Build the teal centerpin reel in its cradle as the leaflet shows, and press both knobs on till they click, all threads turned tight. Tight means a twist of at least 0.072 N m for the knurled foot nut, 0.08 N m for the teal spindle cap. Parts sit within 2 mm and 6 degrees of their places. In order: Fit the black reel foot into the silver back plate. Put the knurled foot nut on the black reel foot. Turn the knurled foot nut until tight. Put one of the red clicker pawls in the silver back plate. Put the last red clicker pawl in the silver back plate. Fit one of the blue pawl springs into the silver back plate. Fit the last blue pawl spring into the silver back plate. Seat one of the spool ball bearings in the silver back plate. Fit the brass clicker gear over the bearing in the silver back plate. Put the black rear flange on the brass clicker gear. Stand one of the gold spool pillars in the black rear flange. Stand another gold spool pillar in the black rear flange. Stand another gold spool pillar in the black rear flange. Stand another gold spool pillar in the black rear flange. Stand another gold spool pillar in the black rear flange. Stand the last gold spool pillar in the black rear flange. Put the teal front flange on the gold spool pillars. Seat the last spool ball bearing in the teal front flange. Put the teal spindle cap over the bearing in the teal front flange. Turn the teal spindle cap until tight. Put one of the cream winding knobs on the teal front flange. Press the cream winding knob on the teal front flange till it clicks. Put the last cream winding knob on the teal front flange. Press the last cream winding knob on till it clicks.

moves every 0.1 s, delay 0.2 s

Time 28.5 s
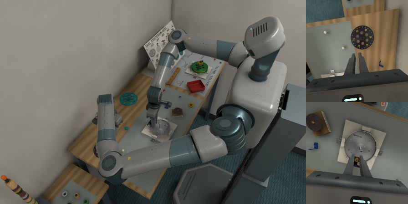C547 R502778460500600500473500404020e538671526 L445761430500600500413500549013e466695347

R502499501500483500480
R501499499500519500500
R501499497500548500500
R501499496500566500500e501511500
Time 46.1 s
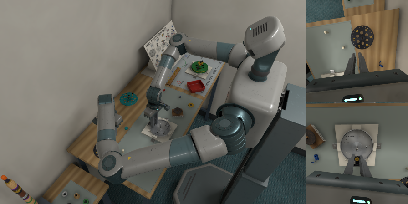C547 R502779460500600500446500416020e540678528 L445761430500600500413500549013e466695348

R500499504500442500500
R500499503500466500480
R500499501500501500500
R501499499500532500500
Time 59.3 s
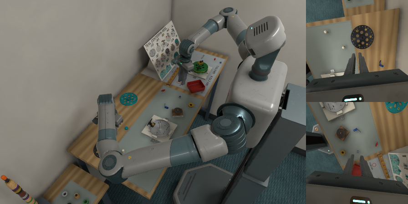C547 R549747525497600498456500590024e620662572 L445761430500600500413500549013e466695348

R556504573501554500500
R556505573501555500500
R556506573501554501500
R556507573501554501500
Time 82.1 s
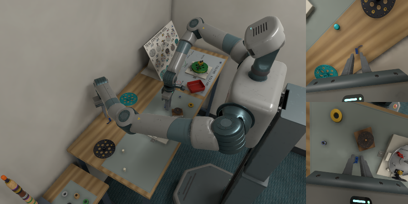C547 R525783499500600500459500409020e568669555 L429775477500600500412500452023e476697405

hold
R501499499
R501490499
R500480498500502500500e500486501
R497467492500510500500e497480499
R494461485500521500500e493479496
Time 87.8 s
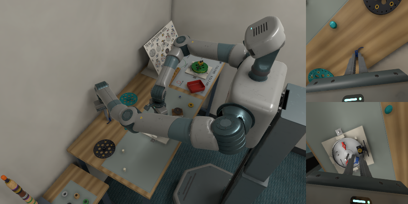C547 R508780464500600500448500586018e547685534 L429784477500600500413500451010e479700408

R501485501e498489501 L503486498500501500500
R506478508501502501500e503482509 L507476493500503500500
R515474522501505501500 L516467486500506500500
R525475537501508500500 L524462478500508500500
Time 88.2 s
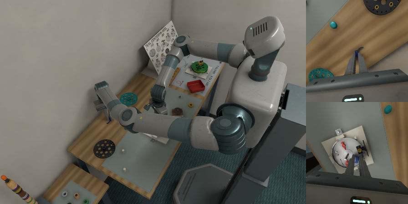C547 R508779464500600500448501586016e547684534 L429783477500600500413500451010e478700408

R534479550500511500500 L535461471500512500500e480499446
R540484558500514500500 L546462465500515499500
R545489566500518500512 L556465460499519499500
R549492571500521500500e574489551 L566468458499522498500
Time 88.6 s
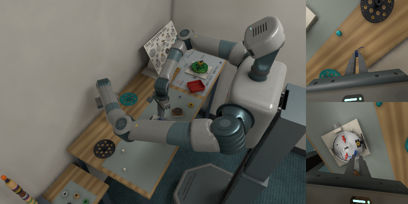C547 R514771473500600500454500589016e554678543 L435772472499600500409499458010e472700394

R552495576500522499500 L573472459499525498500
R553498578500523499500 L579475461499527498500
R553502577500522499500 L583480465499528499500
R551506574501519500500e587494528 L586485470499529499500e497497479
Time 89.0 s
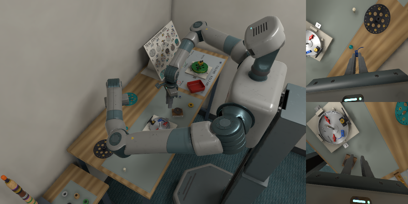C547 R528769494499600500474500596028e576675559 L453762460499600501402499479010e468701375

R543512562501515500500e571496519 L587491476499529499500e496491490
R530517544 L588497481499528498500e498494502
R518517525501505499500 L589506486499527498500
R508512511 L588515492499526498500
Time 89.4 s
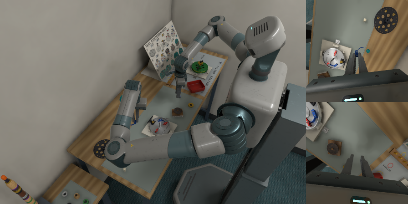C547 R544770518499600500495500600028e604673570 L478756450498600501400498509010e467701366

L581526497499523499500
L570539502499520499500
L552543503500515499500
L532541502500510499500
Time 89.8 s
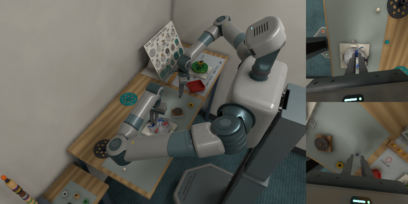C547 R548775524500600500499500600028e610674571 L504760447499600500407499536010e469704371

L516530500
L507518499
hold
L501502499500501500500
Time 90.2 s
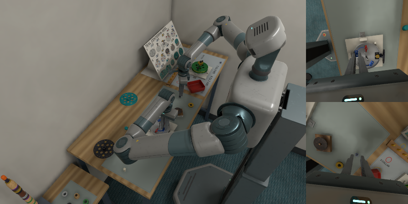C547 R548775524500600500499500600028e610674571 L517773448500600499412500548010e474713376

hold
hold
hold
hold
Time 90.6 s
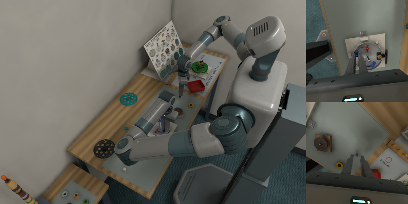C547 R548775524500600500499500600028e610674571 L518775448500600499413500549010e474714376

hold
R500499498 L500500498
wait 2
R496497489 L500491499
R490494479 L499481496
R479489460 L491472484
R471485444501500500500e439504484 L482470468
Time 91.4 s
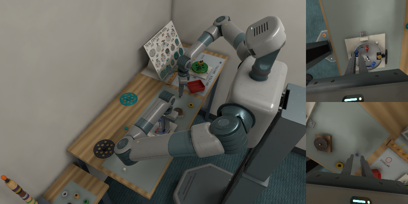C547 R548775524500600500499500600028e610674571 L518775448500600499413500549010e474714376

R463480429502500500500e421504475 L472476449
R459477421503500499500e410501466 L464485434501500500500
R457476418503500499500e406500456 L460493425
R457476417503500499500e407498448 L458497423
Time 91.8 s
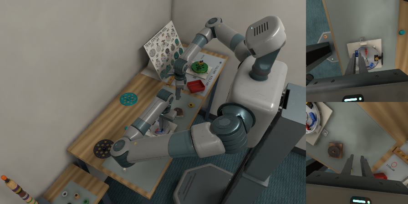C547 R540771510500600501499499600028e594675567 L513766441500600500413500549010e470708368

R458477417e412498441 L460499425
R458478417502500500500e418496437 L463500430
R459481419502500500500 L470499443
R461486424502500500500 L478498458
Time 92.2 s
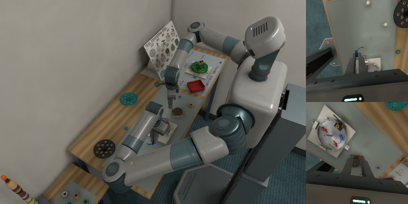C547 R526764484502600505499495600028e565675553 L500765418500600501413500549010e469701339

R471497441 L487498475
R481507461
R491509480
hold
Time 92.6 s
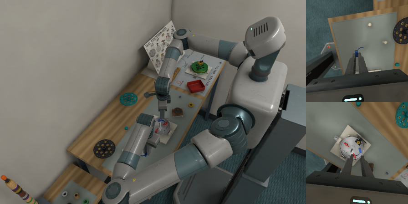C547 R513760461503600507499493600028e543675533 L492765402500600501413500549010e473695320

hold
hold
R501500499
hold
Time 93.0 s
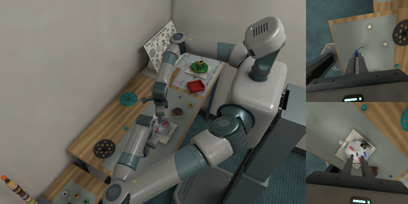C547 R510762456502600507499493600028e540677528 L491765402500600500413500549010e474694319

hold
hold
R502499502 L502499502
R502499502 L502499503
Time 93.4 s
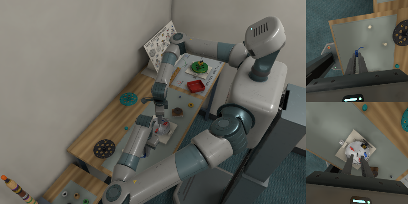C547 R510762455502600507499493600028e540677528 L491765401500600500413500549010e474694318

R502500502
L502499502
hold
R502499501
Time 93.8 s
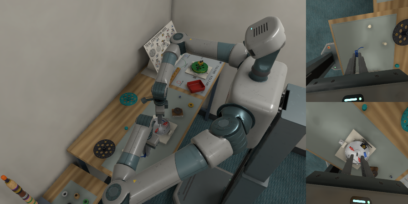C547 R510762456502600507499493600028e540677528 L491765402500600500413500549010e473695319

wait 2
R502505501501500500500
R502512501502500500500
R502519501
R501522502
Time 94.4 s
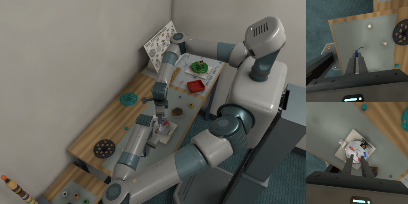C547 R510763456502600507499493600028e540677528 L491765402500600500413500549010e473695319

R502523502
R502521502
R502515502
hold
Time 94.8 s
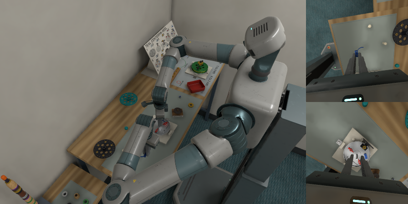C547 R511770456503600509499491600028e540681527 L491765402500600500413500549010e473695319

hold
hold
hold
R501499500500500500472
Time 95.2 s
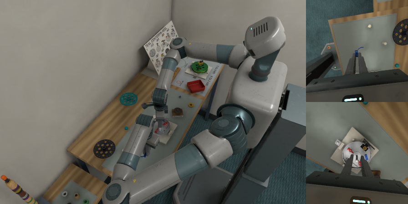C547 R511773457502600509499491600028e541684527 L491765402500600500413500549010e473695319

hold
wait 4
R502498501499500500500
R502496501496500501500
R502493502494500502500
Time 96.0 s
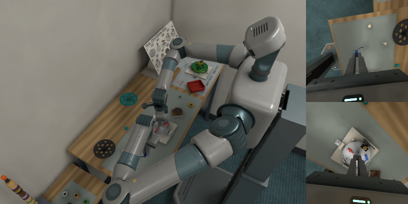C547 R510773457502600509499491600007e540684527 L491765402500600500413500549010e473695319

R502491502493500502500
R502492501494499502500
R502495497496498501500
R502497494498497501500
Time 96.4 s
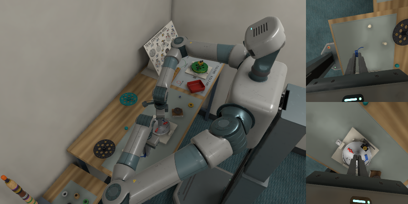C547 R511772457501600504499496600007e543684530 L491765402500600500413500549010e473695319

R502498493499496500500
R502498494500496500500
hold
hold
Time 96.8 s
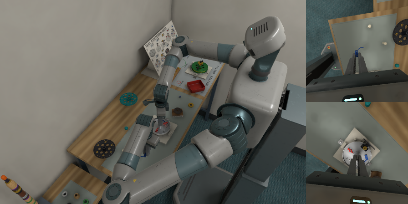C547 R511771456500600500497500600007e544684531 L491765402500600500413500549010e473695319

hold
R501499500500500501500
R501499499
R501501499e499499499
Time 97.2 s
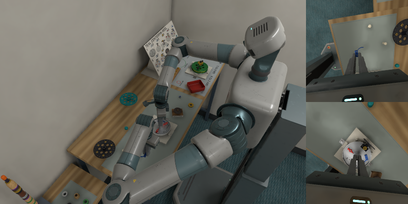C547 R511771455500600501494500600007e543684531 L491765402500600500413500549010e473695319

R501504500e499500499
R501505500
R501506500
R501506500
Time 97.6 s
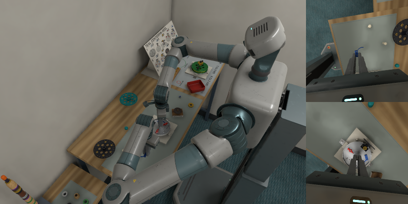C547 R511772455500600501494499600007e543684530 L491765402500600500413500549010e473695319

R501506500
hold
hold
hold
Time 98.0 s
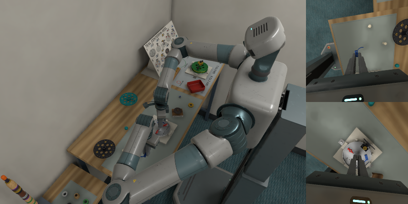C547 R511774455500600501494499600007e543685530 L491765402500600500413500549010e473695319

R502500500500499501515
hold
hold
R501499501500500500500
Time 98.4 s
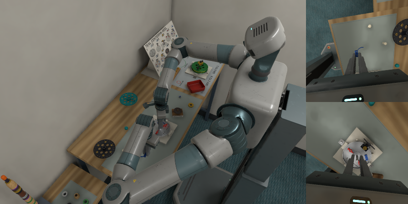C547 R511774455500600500494500600022e543685530 L491765402500600500413500549010e473695319

R501498501
R501490501
R502479500
R502459500
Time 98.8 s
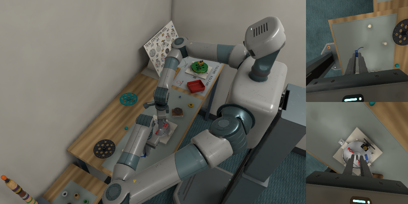C547 R511774455500600500494500600022e543685530 L491765402500600500413500549010e473695319

R503444503
R512445521500504500500
R523457542500507500500e530468540 L502499501
R533476562500512500500 L505500507
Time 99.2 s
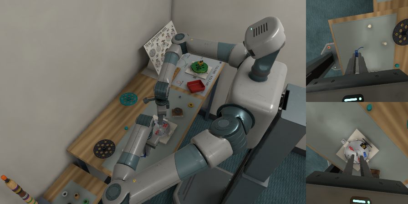C547 R511762455499600500494500600022e543679531 L491765402500600500413500549010e473695319

R539491573499515500506 L511501517
R542502578499518499500 L519503532
R543509580500520499500e578501555 L527504545
R543513580500521499500e582501549 L534505558
